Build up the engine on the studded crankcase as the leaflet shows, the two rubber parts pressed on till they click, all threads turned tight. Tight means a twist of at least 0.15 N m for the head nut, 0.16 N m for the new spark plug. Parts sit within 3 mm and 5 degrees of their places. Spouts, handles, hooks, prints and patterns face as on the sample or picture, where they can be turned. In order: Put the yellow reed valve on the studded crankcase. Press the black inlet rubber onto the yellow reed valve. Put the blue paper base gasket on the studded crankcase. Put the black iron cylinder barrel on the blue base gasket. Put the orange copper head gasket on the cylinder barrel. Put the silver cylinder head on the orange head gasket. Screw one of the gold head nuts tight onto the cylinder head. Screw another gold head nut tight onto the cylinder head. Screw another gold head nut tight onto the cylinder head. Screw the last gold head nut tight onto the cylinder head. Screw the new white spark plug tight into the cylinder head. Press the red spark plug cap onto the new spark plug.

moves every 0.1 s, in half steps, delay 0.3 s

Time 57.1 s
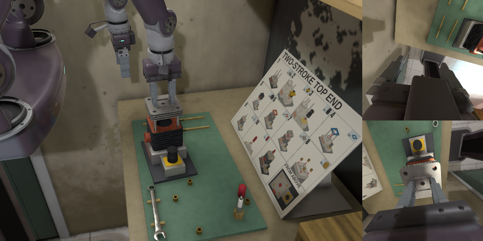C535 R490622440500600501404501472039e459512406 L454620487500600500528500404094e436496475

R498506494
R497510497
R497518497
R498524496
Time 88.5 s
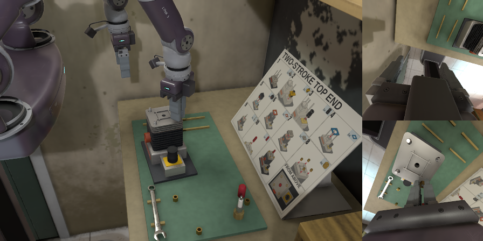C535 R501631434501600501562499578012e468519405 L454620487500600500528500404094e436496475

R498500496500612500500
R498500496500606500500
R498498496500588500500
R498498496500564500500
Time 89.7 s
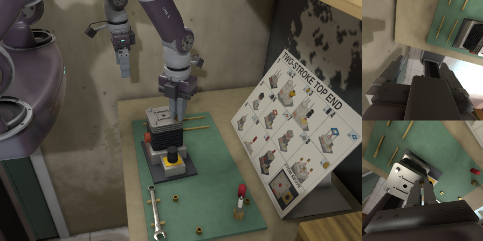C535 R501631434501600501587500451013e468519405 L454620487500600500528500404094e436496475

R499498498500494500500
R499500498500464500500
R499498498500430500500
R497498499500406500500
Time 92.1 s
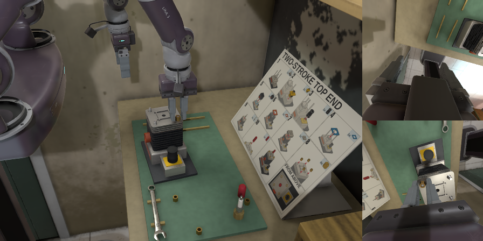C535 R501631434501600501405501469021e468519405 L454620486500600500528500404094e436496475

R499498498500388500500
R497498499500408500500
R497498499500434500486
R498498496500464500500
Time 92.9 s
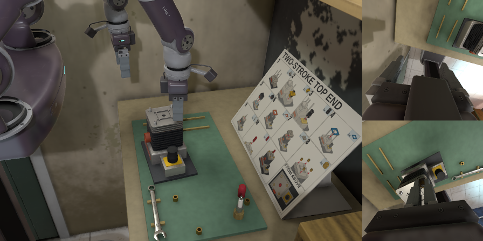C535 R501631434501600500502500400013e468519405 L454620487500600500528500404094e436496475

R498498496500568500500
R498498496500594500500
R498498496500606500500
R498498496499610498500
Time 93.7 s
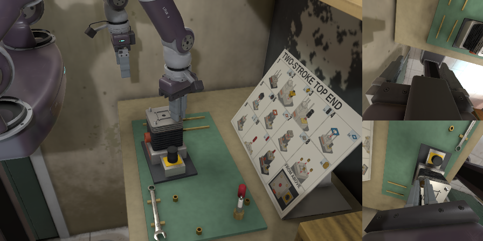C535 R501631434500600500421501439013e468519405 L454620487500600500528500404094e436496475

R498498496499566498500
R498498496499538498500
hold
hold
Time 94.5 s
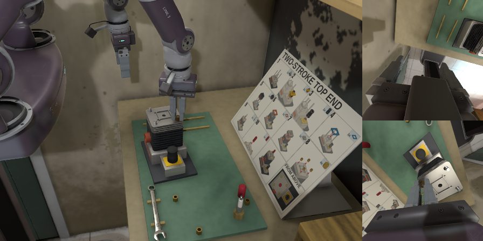C535 R501631434500600501402500517013e468519405 L454620487500600500528500404094e436496475

R498498496499532498500
R498498496499514498500
hold
hold
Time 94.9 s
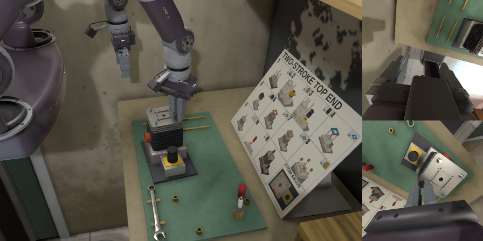C535 R501631434500600501415500553013e468519405 L454620487500600500528500404094e436496475

R498498496499502498510
R498498496499502498509
R499498498
hold
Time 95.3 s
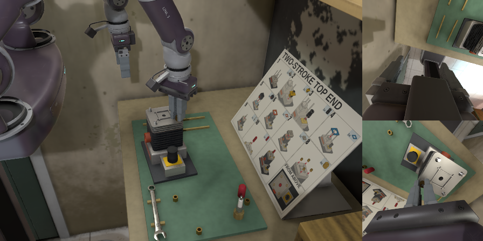C535 R501631434501600501417500555013e468519405 L454620487500600500528500404094e436496475

R499496498
R498480496
R499464492500498500500
R496460471500488500500
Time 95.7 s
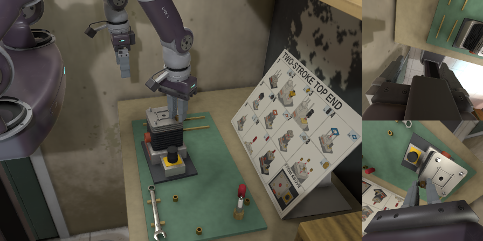C535 R501631434501600501417501556022e468519405 L454620486500600500528500404094e436496475

R495466448500476500500
R494492431498468501500
R496518425498466501500
R496538424498464501500
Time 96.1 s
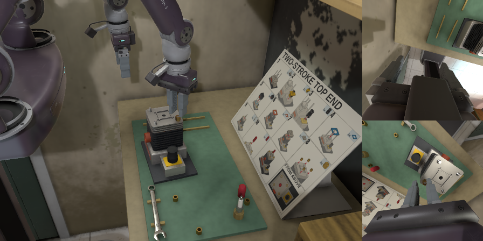C535 R501624430501600501414501551022e466514402 L454620487500600500528500404094e436496475

R496546424500464500503
R493554423500464500500
R493562423500464500500
R495572426500466500500
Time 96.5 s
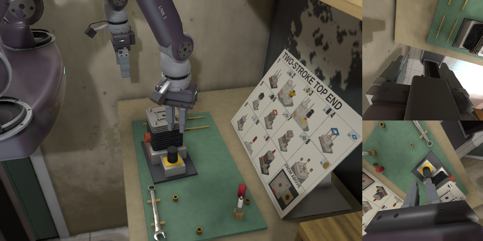C535 R500629415501600500404501527022e468512395 L454620486500600500528500404094e436496475

R495576433499468498500
R495580443499474498500
R496578454499480498500
R497562473499488498500
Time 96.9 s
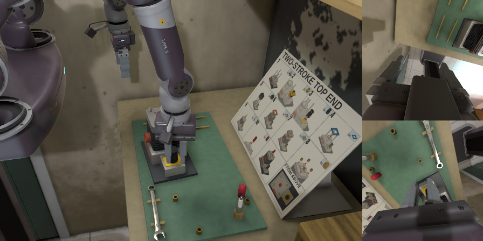C535 R500643399500600501400500502025e475520389 L454620486500600500528500404094e436496475

R497544488499494498500
R498526496
R499518498
R499508498500500500500
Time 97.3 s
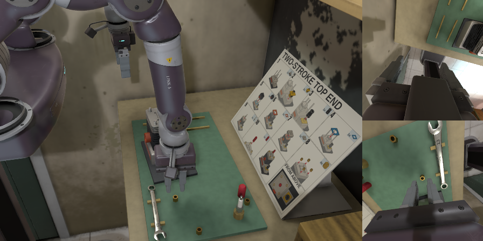C535 R499658391501600500401501489025e482533385 L454620486500600500529500404094e436496475

hold
hold
hold
hold
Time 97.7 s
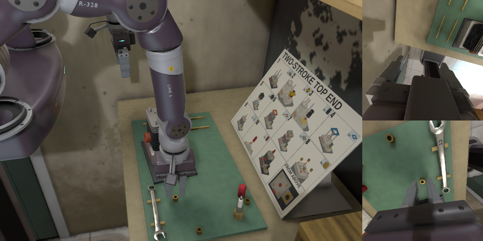C535 R499662391501600500401501488025e483537385 L454620486500600500528500404094e436496475

hold
R498500501
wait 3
R500508500
R500518500
R497522499
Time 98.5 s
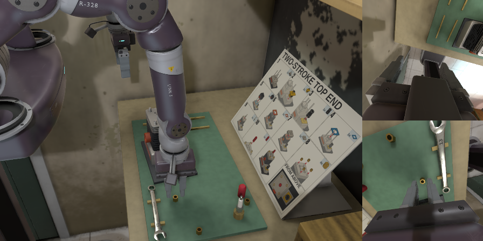C535 R499662391501600500401501488025e483537385 L454620486500600500528500404094e436496475

R497518499
R497510499
R499502498500500500483
hold
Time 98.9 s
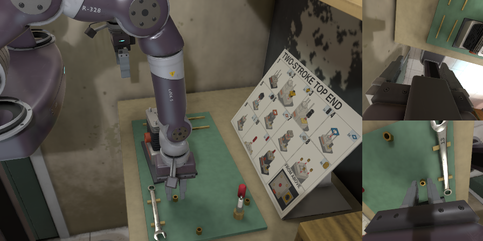C535 R500665391501600500401501488025e484540385 L454620486500600500528500404094e436496475

hold
hold
R497494499
R497478499
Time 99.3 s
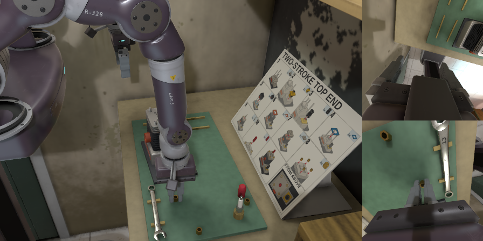C535 R500667391501600500401501488012e484541385 L454620486500600500528500404094e436496475

R498458501
R496428506500494500500
R493404514500484500500
R486400534500462500500
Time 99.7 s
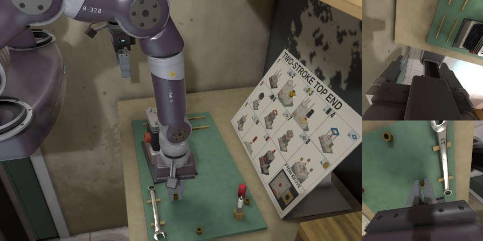C535 R499664391501600500401501488012e484540385 L454620486500600500528500404094e436496475

R479406553501442502500
R473416570499426503500
R471426580501414502500
R470434587501406502500
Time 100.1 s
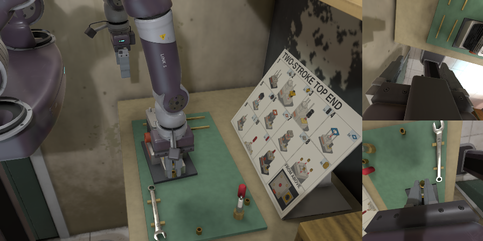C535 R498645396502600500405502469012e477524386 L454620486500600500529500404094e436496475

R467440590501402502500
R464448594501396502500
R464456598501394502500
R465466600501392502500
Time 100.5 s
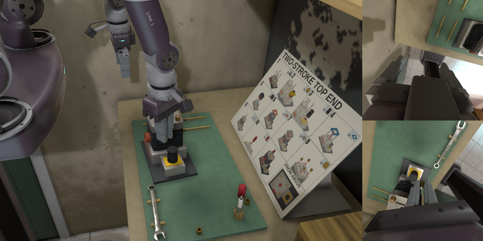C535 R491629413501600500441501419012e466511394 L454620486500600500528500404094e436496475

R466476597501394502500
R470494582503410501500
R475508563503432501500
R484518535503460501500
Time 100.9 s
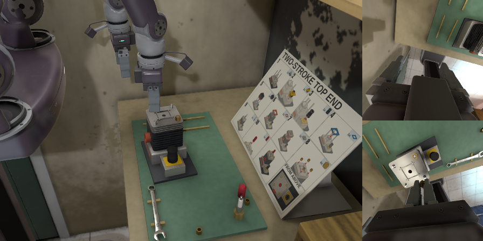C535 R484621434501600500515500401012e457507402 L454620486500600500528500404094e436496475

R492522512502482499500
R496522502
R499516498
R499508498
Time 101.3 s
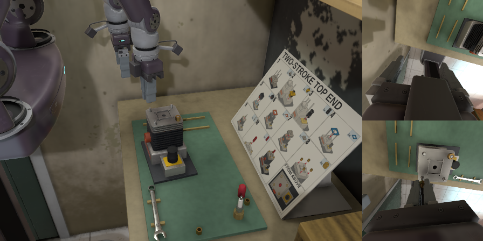C535 R480623445500600500554500416012e454511410 L454620487500600500528500404094e436496475

hold
hold
hold
hold
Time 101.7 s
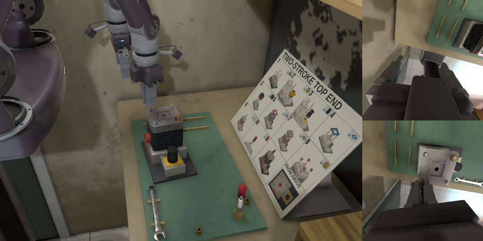C535 R480626446501600501555500416012e455513411 L454620487500600500528500404094e436496475

hold
R498498496
hold
hold
R498500496
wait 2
R498506496
R498512496
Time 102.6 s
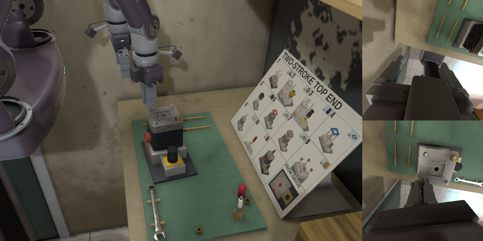C535 R480626445501600501555500416012e455513411 L454620487500600500528500404094e436496475

R499516498
R497516499501506502500
R497510497501536502500
R498502496502570499500
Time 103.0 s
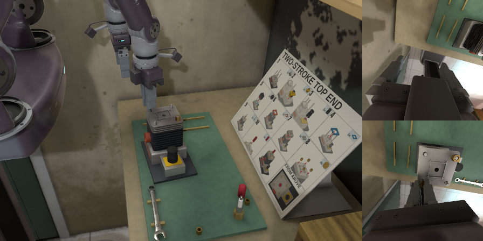C535 R480628445501600501555500416012e455514412 L454620487500600500528500404094e436496475

R498502496500594500500
R498502496500608500500
R498502496500614500500
R498502496500614500500
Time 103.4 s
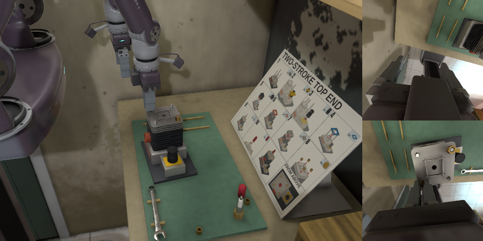C535 R480630445500600501523501403012e456516412 L454620487500600500528500404094e436496475

R498502496500616500500
R498502496500616500500
R498502496500616500500
R498502496500614500500
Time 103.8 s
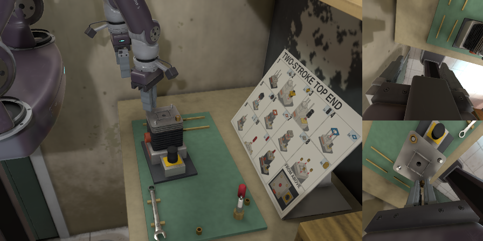C535 R480630446500600501444501417012e456516412 L454620487500600500528500404094e436496475

R498502496500614500500
R498502494500616500500
R498502494500616500500
R498502494500616500500
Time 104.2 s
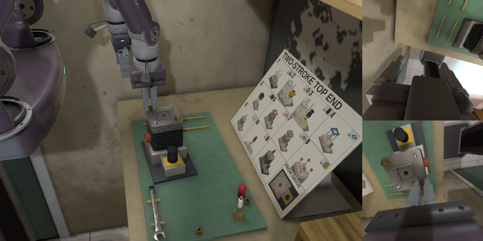C535 R480630446501600501401501486012e456516412 L454620487500600500528500404094e436496475

R498502494500616500500
R496500495500614500500
R496500495500614500500
R496500495500616500500
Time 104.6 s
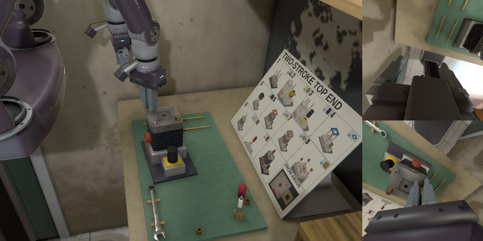C535 R480630446501600501424500565012e456516412 L454620487500600500528500404094e436496475

R496500495500616500500
R496500495500614500500
R497500497500616500500
R497500497500616500500
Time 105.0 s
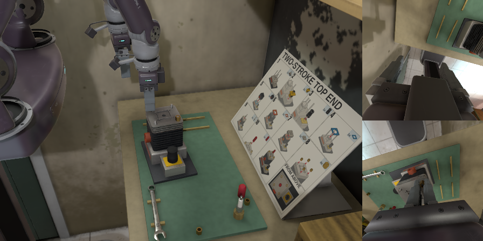C535 R480630445501600501498499600012e456516412 L454620487500600500528500404094e436496475

R497500497500616500500
R497500497500614500500
R497500497500614500500
R497500497500612500500
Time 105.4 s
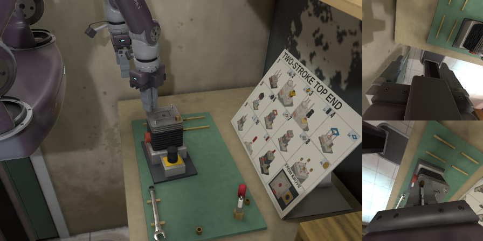C535 R480630445501600500574499568012e456516413 L454620486500600500528500404094e436496475

R497500497500592500500
R497500497500566500500
R497500497500538500500
hold
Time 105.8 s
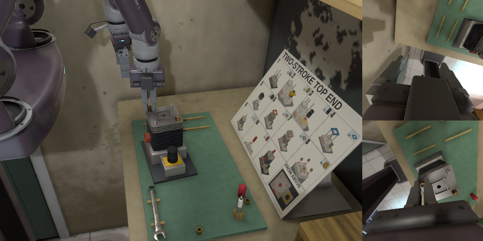C535 R480630445500600500600500493012e456516412 L454620487500600500528500404094e436496475

hold
hold
R497500499500500500510
R497500499500500500509
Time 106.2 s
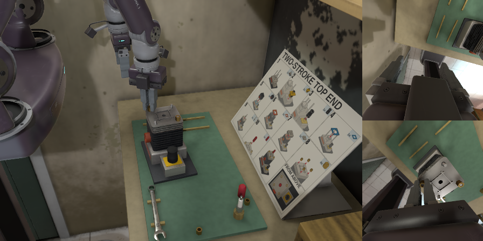C535 R480630445500600500596500471012e456516412 L454620487500600500528500404094e436496475

hold
hold
R498498496500480500500
R498498496500446500500
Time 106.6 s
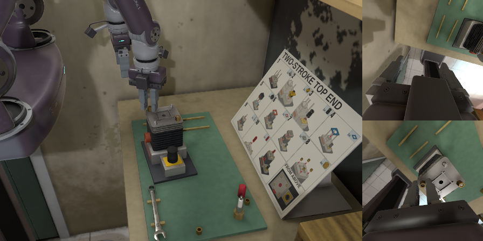C535 R480630445500600500596500470021e456516413 L454620487500600500528500404094e436496475

R499498498500416500500
R499498498500396500500
R499498498500388500500
R498498496500384500500
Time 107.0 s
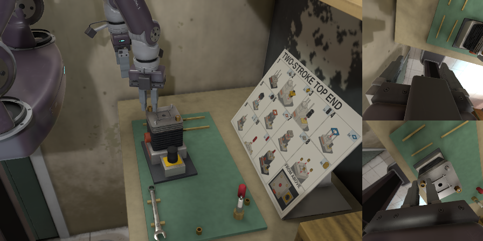C535 R480630445500600500600500496021e456516413 L454620487500600500528500404094e436496475

R498498496501384502500
R499498498501384502500
R499498498500384500500
R499498498500384500500
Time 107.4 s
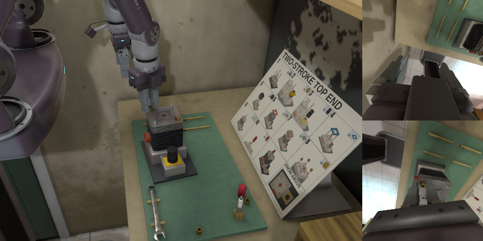C535 R480630445501600500571500571021e456516413 L454620487500600500528500404094e436496475

R497498497500384500500
R498498496500384500500
R499498498500384500500
R499498498500386500500
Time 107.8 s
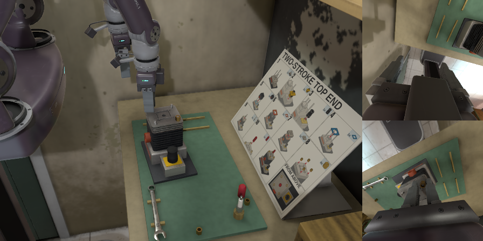C535 R480630445501600500493500600021e456516413 L454620487500600500528500404094e436496475

R499498498500384500500
R499498498500384500500
R497498497500384500500
R497498497500384500500
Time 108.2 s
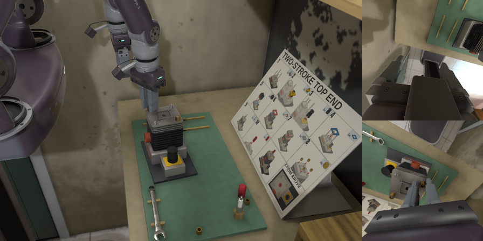C535 R480630445501600501420500560021e456516413 L454620487500600500528500404094e436496475

R499498498500386500500
R499498498500386500500
R498498496500384500500
R498498496500384500500
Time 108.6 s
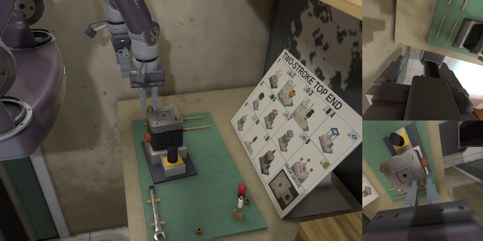C535 R480630445501600501402501479021e456516412 L454620487500600500528500404094e436496475

R499498498500384500500
R497498499500384500500
R497500497500398500500
R498500496502420499500
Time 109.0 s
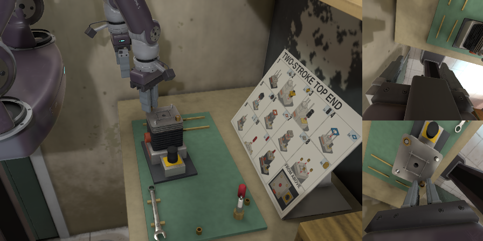C535 R480630445500600501451501413021e456516412 L454620487500600500528500404094e436496475

R499498498502448499486
R499498498500478500500
R498498496500494500500
R498498496
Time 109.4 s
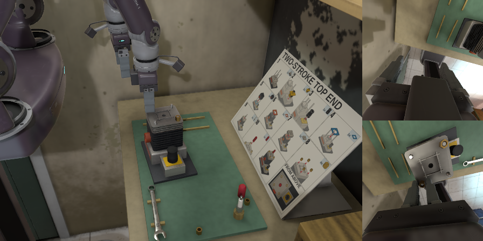C535 R480630445500600501517501401021e456516412 L454620487500600500528500404094e436496475

R498498496500520500500
R498498496500554500500
R498498496500584500500
R498498496500604500500
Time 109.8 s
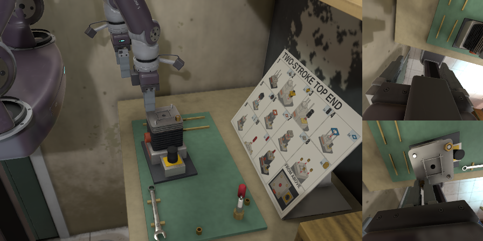C535 R480630445500600501522501402012e456516412 L454620487500600500528500404094e436496475

R498498496500614500500
R498498496500616500500
R498498496500616500500
R498498496500616500500
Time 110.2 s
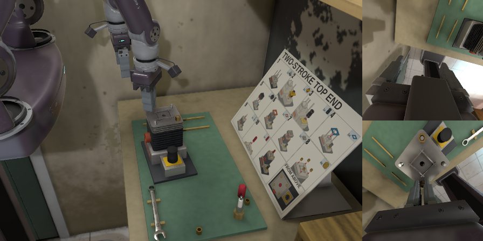C535 R480630445501600501458501409012e456516412 L454620487500600500528500404094e436496475

R498498496500614500500
R498498496500616500500
R498498496500616500500
R498498496500616500500
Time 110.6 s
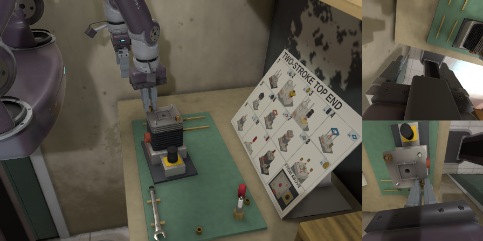C535 R480630446501600501404501472012e456516412 L454620487500600500528500404094e436496475

R498498496500616500500
R498498494500616500500
R498498494500616500500
R498498494500616500500
